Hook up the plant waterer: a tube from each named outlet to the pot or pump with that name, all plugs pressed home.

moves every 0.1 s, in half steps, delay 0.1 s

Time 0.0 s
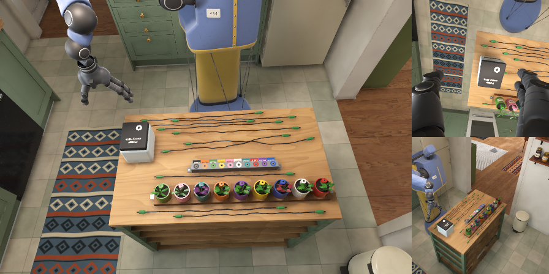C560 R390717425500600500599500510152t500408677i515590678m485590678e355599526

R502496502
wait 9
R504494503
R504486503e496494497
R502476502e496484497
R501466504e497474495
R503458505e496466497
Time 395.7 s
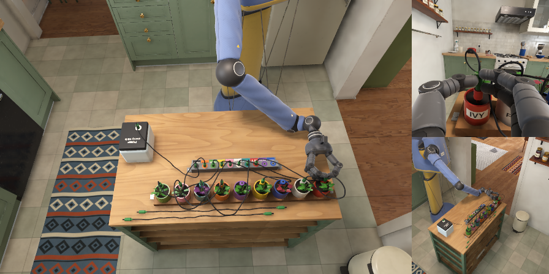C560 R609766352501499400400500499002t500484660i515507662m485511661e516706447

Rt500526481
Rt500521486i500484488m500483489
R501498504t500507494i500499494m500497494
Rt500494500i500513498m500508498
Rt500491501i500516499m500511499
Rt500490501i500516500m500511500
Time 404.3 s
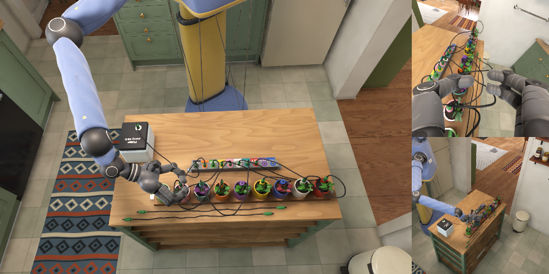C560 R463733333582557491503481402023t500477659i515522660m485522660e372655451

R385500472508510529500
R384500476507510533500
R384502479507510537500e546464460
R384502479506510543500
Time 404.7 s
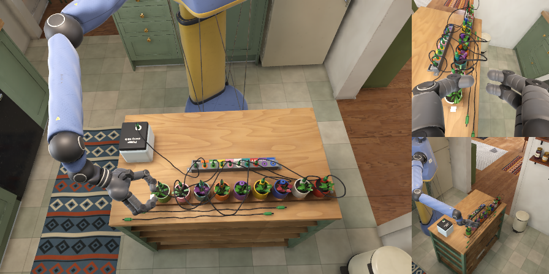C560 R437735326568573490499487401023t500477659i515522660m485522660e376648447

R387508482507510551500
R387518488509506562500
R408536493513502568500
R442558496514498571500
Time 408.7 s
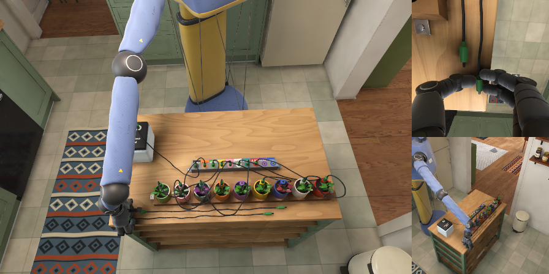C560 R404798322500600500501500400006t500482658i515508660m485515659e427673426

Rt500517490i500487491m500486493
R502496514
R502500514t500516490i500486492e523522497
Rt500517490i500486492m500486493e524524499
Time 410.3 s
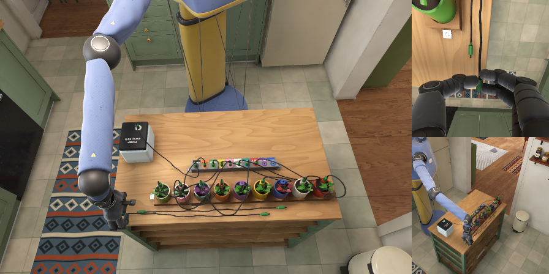C560 R404768322501600498500498400002t500486659i515508660m485513660e402652431

R495426507488504454500e430490535
R493422507483502447500t500523483i500480487m500480488
R495408505478500442500
R495394505476498442500
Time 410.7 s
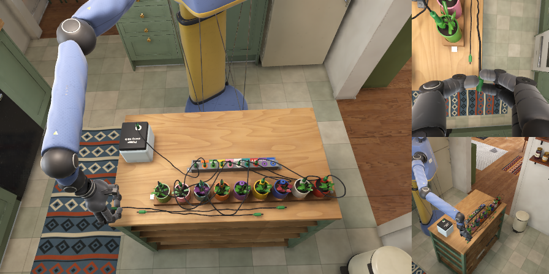C560 R404750322533593487496488401002t500486659i515508660m485513660e379648445

R497380508471494445500
R499374508469492449500
R494372511468492453500
R496374512467490459500
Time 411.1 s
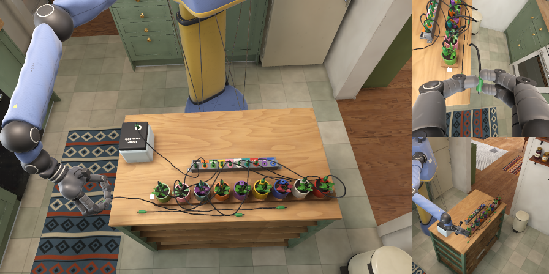C560 R403723323565571472493469405002t500486659i515508660m485513660e360646461

R496372514466488467500
R498372514465488473500
R496372514463488477500
R498372516460486480500
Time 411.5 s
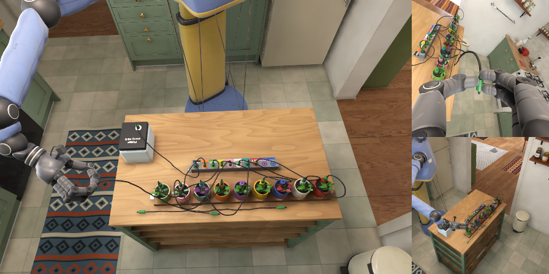C560 R402692325582544463492445417002t500486659i515508660m485513660e349642474

R497370518458486486500
R498370516455488490500
R495372518453490491500e482492530
R495370518450492495500
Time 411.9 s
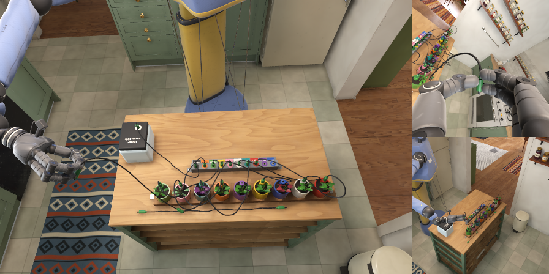C560 R402667328587529460494425434002t500486659i515508660m485513660e343637484

R497360520444492496500
R501364524445492500500
R504372527445494504500
R508374531443494506500
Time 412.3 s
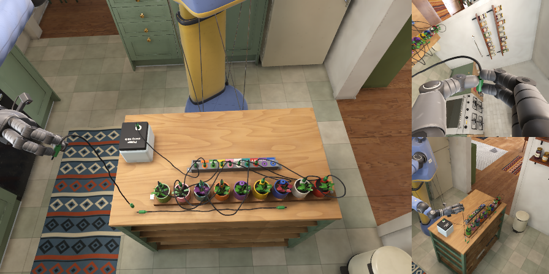C560 R402638332589512457498405468002t500486659i515508660m485513660e338635492

R512374540440494510500
R521380549439494514500e492500517
R531388563441492518500e489496521
R542398573440490522500
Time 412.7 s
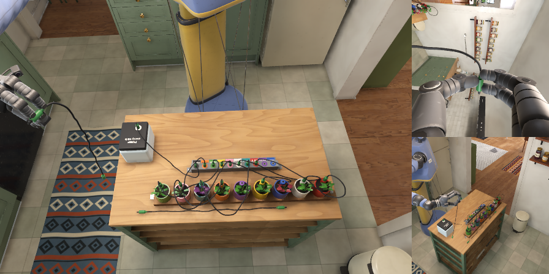C560 R405612341591502458508401512002t500486659i515508660m485513660e335633498

R553414584442490526500
R560428591445488529500
R569440599447486533500
R575454599448486537500
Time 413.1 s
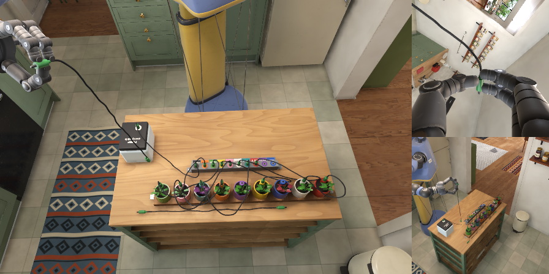C560 R417595360593505464525419554002t500486659i515508660m485513660e332625508

R576466602452486540500
R578474606454486542500
R576486606457488546500
R574496605459488549500
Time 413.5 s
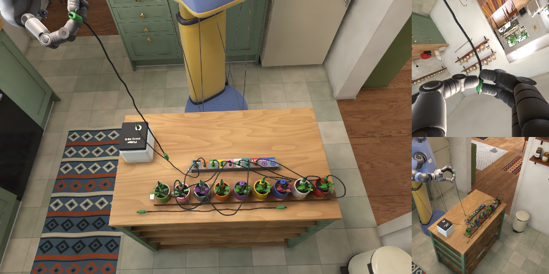C560 R434589382592521467539455581002t500486659i515508660m485513660e330609521

R574508603462488553500
R573518601466488556500
R567534594471490561500e545354581
R563550586475492563500e562346577
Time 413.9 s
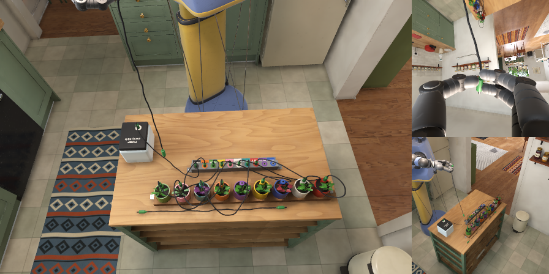C560 R451595406578551464541502591002t500486659i515507661m485513660e336581538

R556564573481492564500e562374545
R546576557487494563500e561402509
R535580539492496559500e554426477
R526576530494496556500e549442452
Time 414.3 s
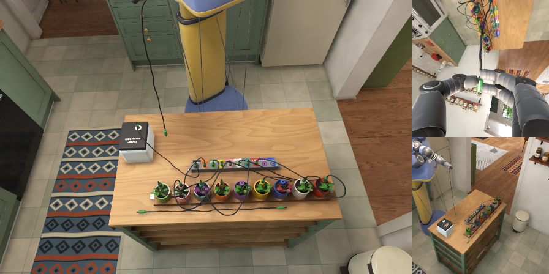C560 R461612419548577459529531591002t500486659i515507661m485513660e350557542

R521570525497496552500e547452438
R521570523497496550500e553456427
R523568523499494548500e568442435
R521564523500492544500e588426450
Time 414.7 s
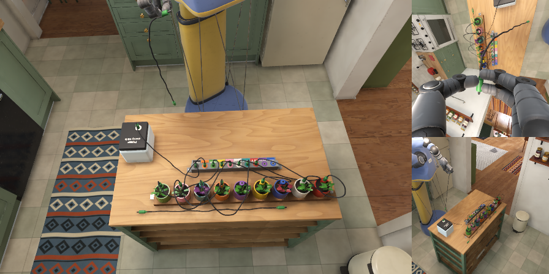C560 R464627423522588457514540590002t500486659i515507661m485513660e363545528

R517550521501492536500e573446454
R514536518500494528500e543480450
R503520510500496514500e513502463
R497506506e498506484
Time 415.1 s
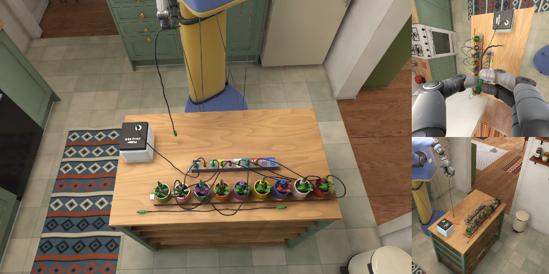C560 R467637426501591458499542591002t500486659i515507661m485513660e375537519

Re495506495
hold
hold
hold
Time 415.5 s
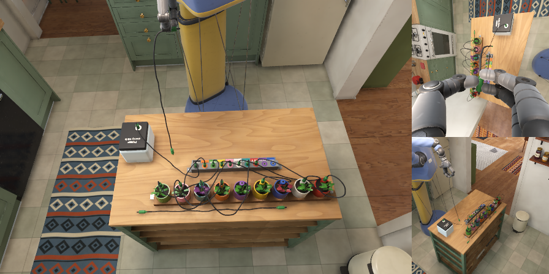C560 R466638426501591458499542591002t500486659i515507661m485513660e376536519

R506496503
R504496503
hold
hold
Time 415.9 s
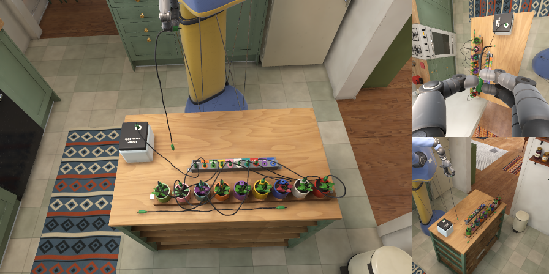C560 R467638426501591458499542591002t500486659i515507661m485513660e376536519

hold
hold
hold
hold
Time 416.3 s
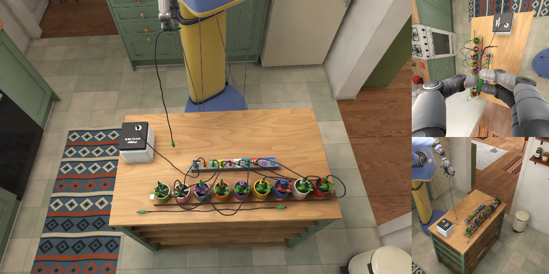C560 R467638426501591458499542591002t500486659i515507661m485513660e376536519

hold
hold
hold
hold
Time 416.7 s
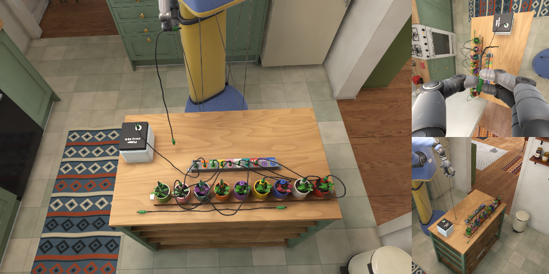C560 R467638426501591458499542591002t500486659i515507661m485513660e376536519

hold
hold
hold
hold
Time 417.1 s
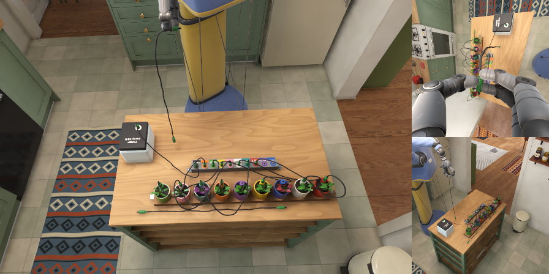C560 R467638426501591458499542591002t500486659i515507661m485513660e376536519

hold
hold
hold
hold
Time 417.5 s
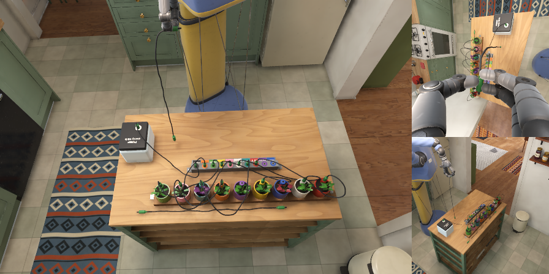C560 R467638426501591458499542591002t500486659i515507661m485513660e376536519

hold
hold
hold
hold
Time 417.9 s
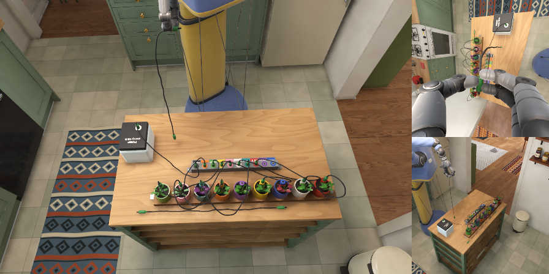C560 R467638426501591458499542591002t500486659i515507661m485513660e376536519

hold
hold
hold
hold
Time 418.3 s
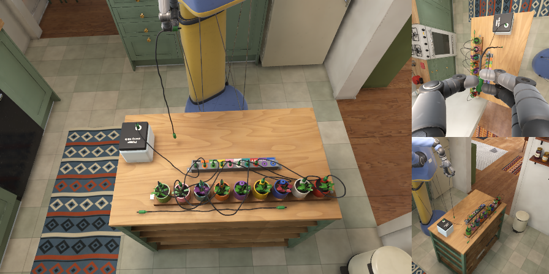C560 R467638426501591458499542591002t500486659i515507661m485513660e376536519

hold
hold
hold
hold
